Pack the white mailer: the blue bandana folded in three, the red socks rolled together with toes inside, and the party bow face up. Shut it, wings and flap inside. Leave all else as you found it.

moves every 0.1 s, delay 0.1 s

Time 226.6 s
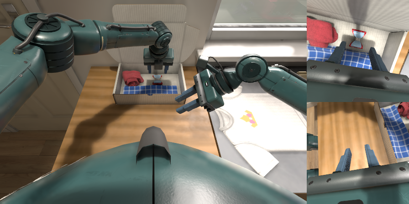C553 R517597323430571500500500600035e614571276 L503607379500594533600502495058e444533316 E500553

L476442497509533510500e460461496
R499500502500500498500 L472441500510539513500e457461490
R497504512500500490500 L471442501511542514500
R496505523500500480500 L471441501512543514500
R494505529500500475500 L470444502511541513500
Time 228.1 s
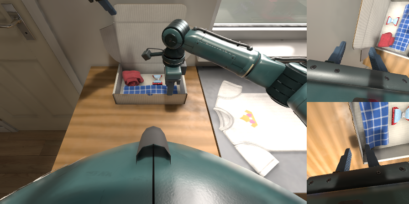C553 R513607349500600499500501600035e576560309 L466549391526581553500555416058e405512303 E500553

hold
R499508501 L503509505
R498516502 L506518511
R498520502 L508522514
R500520501 L508520514
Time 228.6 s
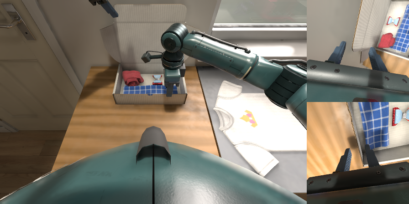C553 R512611349500600500500500600035e576562309 L468554394526581553500555416058e409515306 E500553

R500519500 L507519513
R500518500 L506519512
R500512500 L503513508
hold
hold
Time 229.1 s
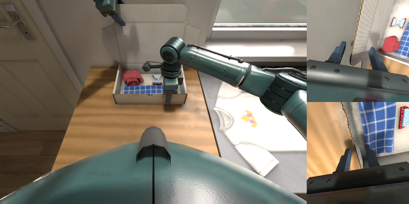C553 R512620349500600500500500600035e575566307 L471562400526581553500555416058e413520309 E500553

hold
R500500500500500500465 L500500495500500500460
L500500491500500500460e493492495
L500499489500500500460e493493496
L500499491500500500460
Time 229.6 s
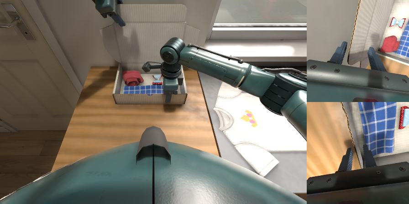C553 R513620349500600500500500600018e575566307 L471562397526581553500555416044e411518307 E500553

L500501492500500500460
L500502493
L500501496
L500501499501500500500
L499500500508500500500
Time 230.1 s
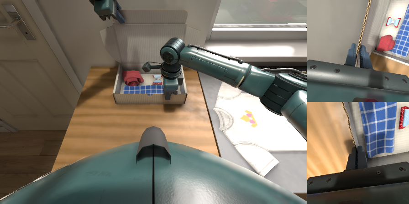C553 R512620349500600500500500600002e575566307 L471563393526581552500554416003e409518306 E500553

L499500499516499500500
L499501499523499500500
L499502499527499500500e481501489
L500503498527499500500
L500503499526500500500
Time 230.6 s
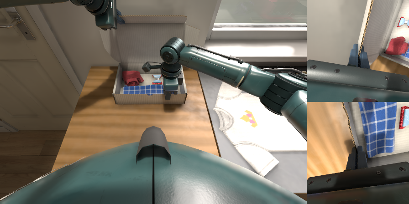C553 R512620349500600500499500600002e575566308 L471564392525559576500579439002e399519301 E500553

L500504501527500500500
Re500500500 L500504504528499500500e489557498
L499505506528499500500e495562497
L498505507530498500500e501558496
L497505508531498500500e507552496
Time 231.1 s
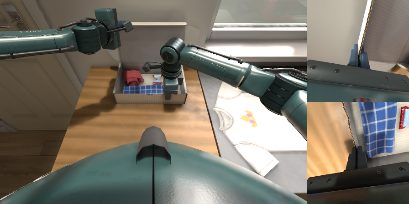C553 R513620349501600500500500600002e575566308 L471566393527515595500599484002e395546300 E500553

L497505508530498500500e513545498
L497506508530498500500e518539500
L497506508528498500500e522531503
L497505507526498500500e526524506
L497505507522498500500
